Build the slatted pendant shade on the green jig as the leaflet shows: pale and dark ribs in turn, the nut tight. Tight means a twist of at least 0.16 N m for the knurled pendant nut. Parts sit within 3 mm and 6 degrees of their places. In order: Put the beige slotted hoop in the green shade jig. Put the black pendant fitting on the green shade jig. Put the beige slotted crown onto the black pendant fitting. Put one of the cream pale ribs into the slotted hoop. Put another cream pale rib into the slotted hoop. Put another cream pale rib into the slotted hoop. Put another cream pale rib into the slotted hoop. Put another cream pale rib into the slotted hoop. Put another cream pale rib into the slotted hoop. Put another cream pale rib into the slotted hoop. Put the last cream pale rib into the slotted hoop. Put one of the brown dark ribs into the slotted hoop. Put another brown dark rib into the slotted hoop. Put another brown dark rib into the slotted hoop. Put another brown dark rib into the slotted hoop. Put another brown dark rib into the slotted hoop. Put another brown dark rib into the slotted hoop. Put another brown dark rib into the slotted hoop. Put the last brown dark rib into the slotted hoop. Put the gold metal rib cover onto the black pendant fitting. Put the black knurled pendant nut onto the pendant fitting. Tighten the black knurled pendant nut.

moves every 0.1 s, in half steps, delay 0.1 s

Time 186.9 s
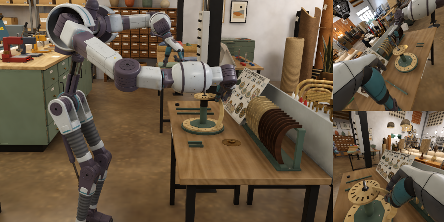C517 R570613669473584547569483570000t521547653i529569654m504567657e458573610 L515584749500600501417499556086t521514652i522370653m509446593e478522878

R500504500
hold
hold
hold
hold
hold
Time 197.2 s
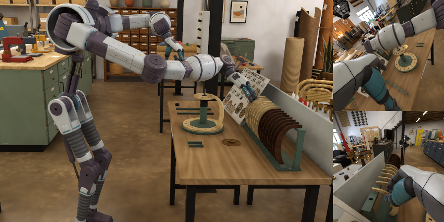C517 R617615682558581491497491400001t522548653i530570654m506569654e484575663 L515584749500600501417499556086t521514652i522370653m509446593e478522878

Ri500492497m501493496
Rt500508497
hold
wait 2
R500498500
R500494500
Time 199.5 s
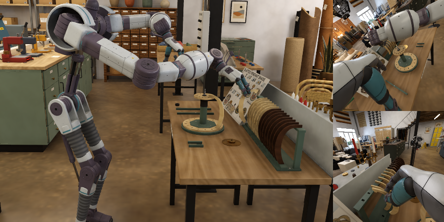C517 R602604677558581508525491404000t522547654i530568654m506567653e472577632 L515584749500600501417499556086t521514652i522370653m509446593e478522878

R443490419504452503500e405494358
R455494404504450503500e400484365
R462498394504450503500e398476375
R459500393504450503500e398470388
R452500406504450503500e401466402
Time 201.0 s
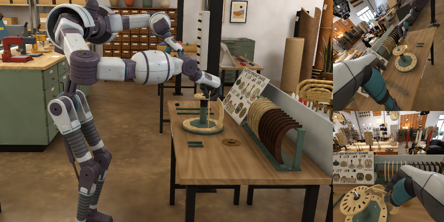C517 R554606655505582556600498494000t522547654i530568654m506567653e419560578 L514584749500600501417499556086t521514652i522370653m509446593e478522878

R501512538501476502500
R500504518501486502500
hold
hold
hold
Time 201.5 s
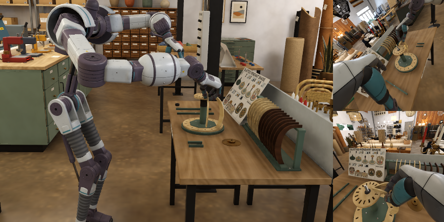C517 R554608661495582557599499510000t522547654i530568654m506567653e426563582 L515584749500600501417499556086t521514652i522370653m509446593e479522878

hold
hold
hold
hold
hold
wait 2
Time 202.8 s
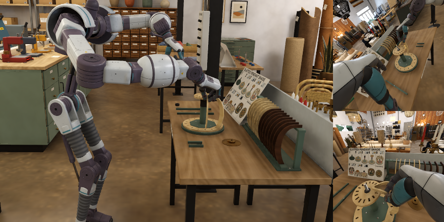C517 R553610661496581558600499508000t522547654i530568654m506567653e424565581 L515584749500600501417499556086t521514652i522370653m509446593e478522878

hold
hold
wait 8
R500502500
hold
R500504500
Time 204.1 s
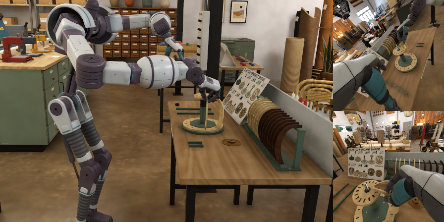C517 R553610662496581559600499508000t522547654i530568654m506567653e424565581 L515584749500600501417499556086t521514652i522370653m509446593e478522878

hold
R500504500
hold
R500504500
hold
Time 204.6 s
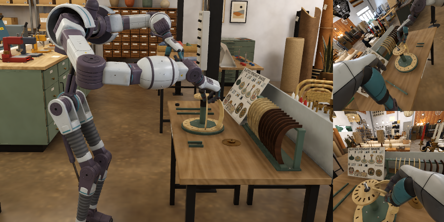C517 R553611662496581559600499508000t522547654i530568654m506567653e424565581 L515584749500600501417499556086t521514652i522370653m509446593e478522878

R500504500
R500504500
hold
hold
hold
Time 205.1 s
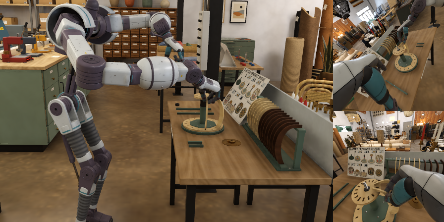C517 R553612662496581559600499508000t522547654i530568654m506567653e424566581 L515584749500600501417499556086t521514652i522370653m509446593e479522878

hold
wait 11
R500504500
R500508500
R500508500
R500506500
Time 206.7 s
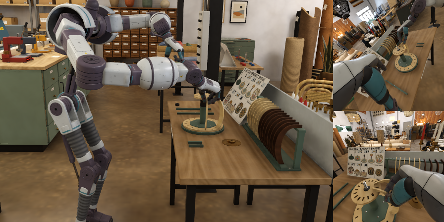C517 R553613662496581559600499508000t522547654i530568654m506567653e424566582 L515584749500600501417499556086t521514652i522370653m509446593e478522878

hold
hold
hold
hold
hold
R501502502
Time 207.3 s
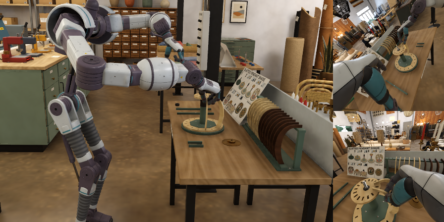C517 R553613661496581559600499508000t522547654i530568654m506567653e424566582 L515584749500600501417499556086t521514652i522370653m509446593e478522878

hold
Rt499503499i499498499m500499500
Rt500501500i500499500
R498500501t500501500i501500500m500500499
Rt500500499i500501500m500501500
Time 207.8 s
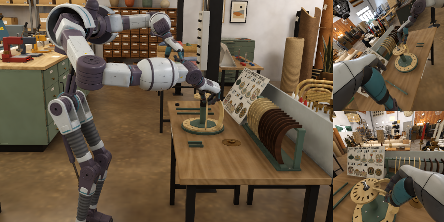C517 R553613662496581559600499508002t521545654i530568654m506567653e424566582 L515584749500600501417499556086t521514652i522370653m509446593e479522878

R498500501t500500499
Rt500499500i499501500m500501500
Rt500498500i500502500m500503500
Rt500496500i500505500m499504500
Rt500496500i501504500m500504500
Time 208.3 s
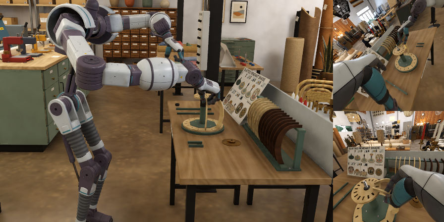C517 R553613662496581559600499508007t521544654i530571654m506570653e424566582 L515584749500600501417499556086t521514652i522370653m509446593e478522878

R499500498i502503500m502503501
R499498498t500499500i502501500m502502501
R501490493i502501500m502502501
R502480486499502498500m502502501e497484495
R511472483499510498500e498478492
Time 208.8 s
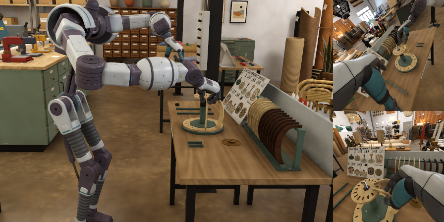C517 R553612661496581559600499508014t521540653i533575654m508574654e424566581 L515584749500600501417499556086t521514652i522370653m509446593e478522878

R525470487500520500500i501500500
R540484500500534500500
R553494511499546498500
R559500519498552496500
R562500520498556496500
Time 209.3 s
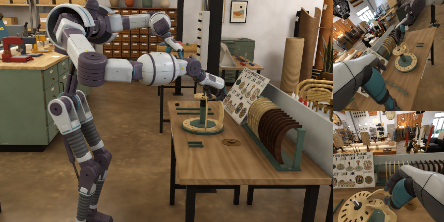C517 R563608660513581557598499480014t521540653i534575654m509575655e426562581 L515584749500600501417499556086t521514652i522370653m509446593e478522878

R565500523496558497500
R570498523495560496500
R571500524495562496500
R572502526496562497500e583542583
R573500528496562497500e593532594
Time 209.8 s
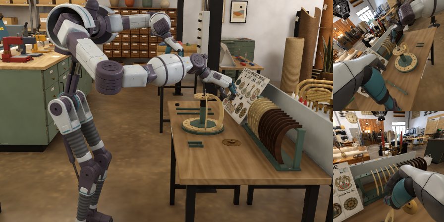C517 R584607665543581540571496430014t521540653i534575654m509575655e445575598 L515584749500600501417499556086t521514652i522370653m509446593e479522878

R573500528495562498500e597524606
R571504529495562498500e601518619
R573500528495562498500e600504631
R571504529494562501500e599494640
R569502530494560501500e594482649
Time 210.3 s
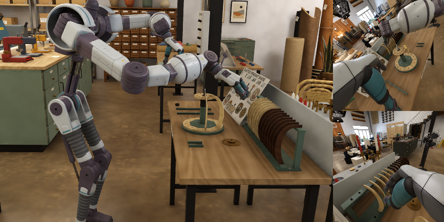C517 R602607669557581513530494405014t521540653i534575654m509575655e465579622 L515584749500600501417499556086t521514652i522370653m509446593e479522878

R556502525494550501500e577476634
R539498518496534500500
R520500508496520500500
hold
R500500500
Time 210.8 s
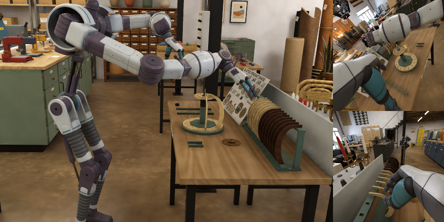C517 R613607673557581492498491400014t521540653i534575654m509575655e481574650 L515584749500600501417499556086t521514652i522370653m509446593e479522878

R500502500
hold
hold
hold
hold
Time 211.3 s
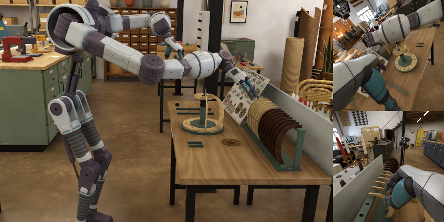C517 R613607673557581491498491400014t521540653i534575654m509575655e482574651 L515584749500600501417499556086t521514652i522370653m509446593e478522878

hold
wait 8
R504506498
R507512496
R511520495
R515524495499500498500
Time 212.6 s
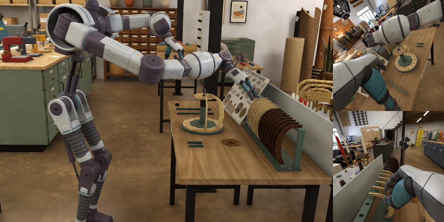C517 R614609673557581491498491400014t521540653i534575654m509575655e482574652 L515584749500600501417499556086t521514652i522370653m509446593e478522878

R515526499
R513522507
R510514511
R506510508
hold
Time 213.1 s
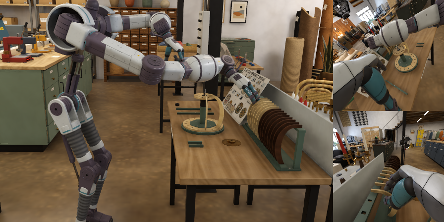C517 R617614673558581491498491400014t521540653i534575654m509575655e483575656 L515584749500600501417499556086t521514652i522370653m509446593e479522878

R502504499
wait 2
Rm500501500
Rt500507500i498497500m498496500
Rm498495500
Rt501508499i498497500m499496499
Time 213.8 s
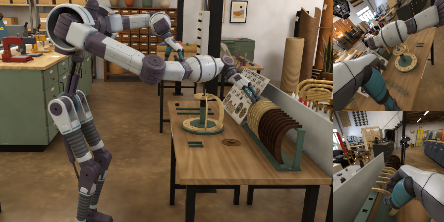C517 R618615674558581491498491400009t521544654i533573654m508573655e483575657 L515584749500600501417499556086t521514652i522370653m509446593e478522878

Rt501505499i498497500
Rt501504499i498496500
Rt501506498i498496499m500498500
Rt501508498i499494499
Rt500509497i499493497m499497499
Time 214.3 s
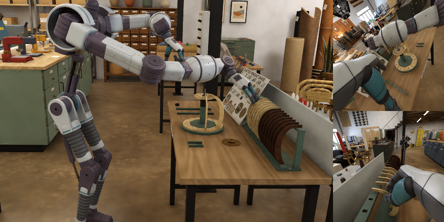C517 R618615674558581491498491400002t522548653i530570655m507571654e483575657 L515584749500600501417499556086t521514652i522370653m509446593e478522878

Rt501510497i500492497
hold
hold
hold
R500498500
R500494500
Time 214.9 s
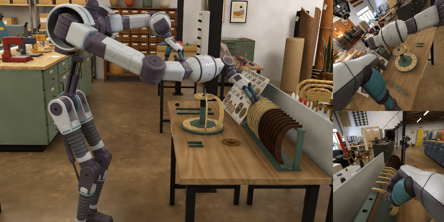C517 R618615674558581491498491400001t522549653i530570654m506570654e483575657 L515584749500600501417499556086t521514652i522370653m509446593e478522878

R500488500
R500484500
R500482500
R500484500
R500488500
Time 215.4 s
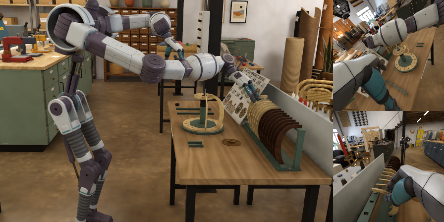C517 R618611674558581491498491400001t522549653i530569654m506570654e483574656 L515584749500600501417499556086t521514652i522370653m509446593e478522878

R500492500
hold
hold
hold
hold
R484494499500498500500e492500475
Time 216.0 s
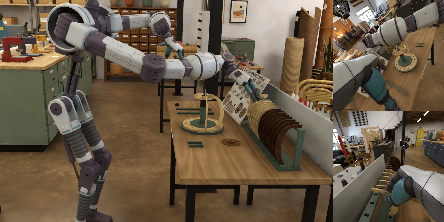C517 R618610673558581491498491400001t522549653i530569654m506570654e484573656 L515584749500600501417499556086t521514652i522370653m509446593e478522878

R465486498500494500500
R441476490502490499500
R424472483503486501500
R417474468501482502500e444516394
R418478459501482502500e438510392
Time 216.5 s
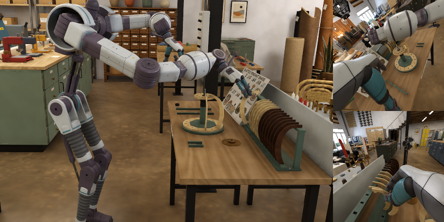C517 R604605672559581496506491401001t522549653i530569654m506570654e477577641 L515584749500600501417499556086t521514652i522370653m509446593e478522878

R423486445501482502500e433508395
R426494434501482502500e427508396
R430498424501482502500e420502395
R431500418502482504500e415496400
R430500419502482504500e409492405
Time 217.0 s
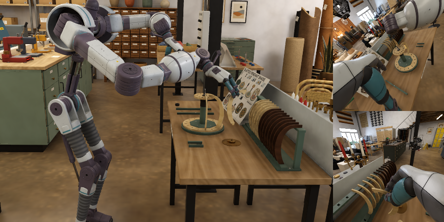C517 R582603654557582506523491403001t521549653i530569654m506570654e454579609 L515584749500600501417499556086t521514652i522370653m509446593e478522878

R430496425501482502500e407488410
R427500441501482502500e408486421
R427502454503482501500e413486430
R427498472503482501500e417482439
R424504487501482502500e422484448
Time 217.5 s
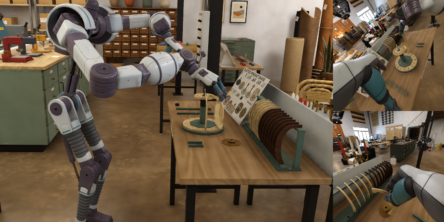C517 R563603640555582516538492408001t521549653i530569654m506570654e430575589 L515584749500600501417499556086t521514652i522370653m509446593e478522878

R421500504500482500500e428482456
R419500517501484502500e433484462
R416502534501484502500e442486469
R418500546501482502500e450488476
R423504555501482502500e460492482
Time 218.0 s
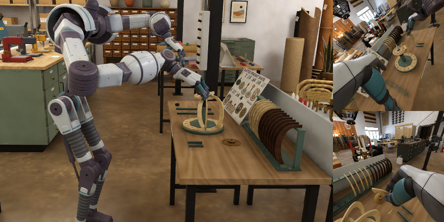C517 R541603646552582524552492415001t521549653i530569654m506570654e414571580 L515584749500600501417499556086t521514652i522370653m509446593e478522878

R435504558501482502500
R458508558501482502500
R480512557501482502500
R506516555501482502500
R524516551499482503500
